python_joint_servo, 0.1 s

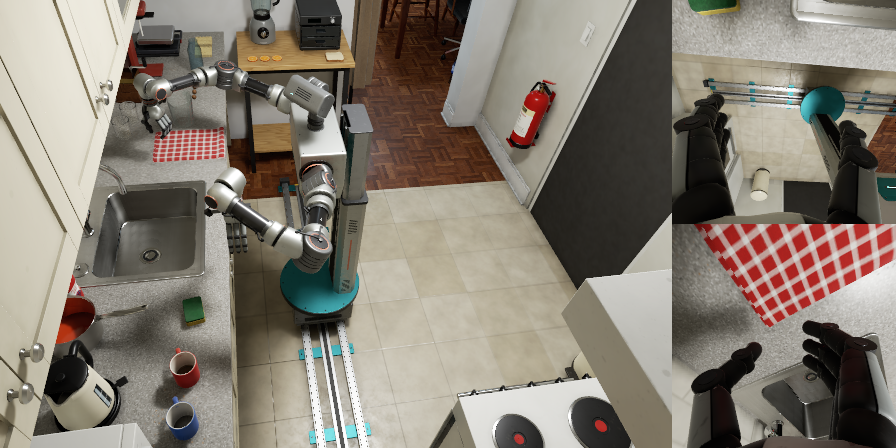R joints 103 31 -93 71 100 -98 -115, 707 -290 1070, 0 1 -100, -91 42 1, 47, tips 0 -35 145, 23 29 146, 0 29 146, -23 29 146. L joints 141 78 -114 113 -71 109 -54, 376 410 1139, 0 0 -100, 0 -100 0, 126, tips 0 76 145, 23 -74 147, 0 -74 147, -23 -74 147. Torso joints 660. Base. Camera 296 1554 2403, -15 -66 -73, -98 17 6
right.servo_j([1.804, 0.549, -1.617, 1.244, 1.743, -1.702, -2.008])
right.gripper.move(0.047)
right.move_thumb(0.000, -0.035, 0.145)
right.move_index(0.023, 0.029, 0.146)
right.move_middle(0.000, 0.029, 0.146)
right.move_ring(-0.023, 0.029, 0.146)
left.servo_j([2.455, 1.361, -1.994, 1.966, -1.231, 1.911, -0.945])
left.gripper.move(0.126)
left.move_thumb(0.000, 0.076, 0.145)
left.move_index(0.023, -0.074, 0.147)
left.move_middle(0.000, -0.074, 0.147)
left.move_ring(-0.023, -0.074, 0.147)
torso.move(0.660)
base.move(0.000, 0.000, 0.000)

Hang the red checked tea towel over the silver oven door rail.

right.servo_j([1.794, 0.581, -1.626, 1.227, 1.724, -1.693, -2.216])
right.gripper.move(0.040)
right.move_thumb(0.000, -0.033, 0.145)
right.move_index(0.023, 0.030, 0.146)
right.move_middle(0.000, 0.030, 0.146)
right.move_ring(-0.023, 0.030, 0.146)
